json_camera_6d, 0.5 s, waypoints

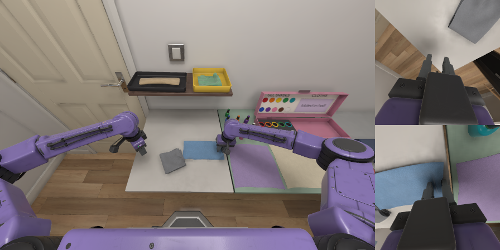R 201 148 750, -6 64 76, 100 7 2, 24. L -230 125 627, 0 64 77, 65 58 -49, 30. Base. Head 0 50. Camera 683, 0 -64 -77
{"right": {"position": [0.201, 0.148, 0.750], "rotation": [0.044, -0.764, 0.644, 0.997, 0.072, 0.016], "gripper": 0.024}, "left": {"position": [-0.230, 0.125, 0.627], "rotation": [0.760, -0.499, 0.416, 0.650, 0.585, -0.486], "gripper": 0.030}, "base": [0.000, 0.000, 0.000], "head": [-0.001, 0.872]}

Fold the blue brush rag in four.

{"right": {"position": [0.195, 0.147, 0.751], "rotation": [0.043, -0.763, 0.644, 0.996, 0.086, 0.035], "gripper": 0.012}, "left": {"position": [-0.230, 0.125, 0.627], "rotation": [0.760, -0.499, 0.416, 0.650, 0.585, -0.486], "gripper": 0.030}, "base": [0.000, 0.000, 0.000], "head": [-0.002, 0.871]}
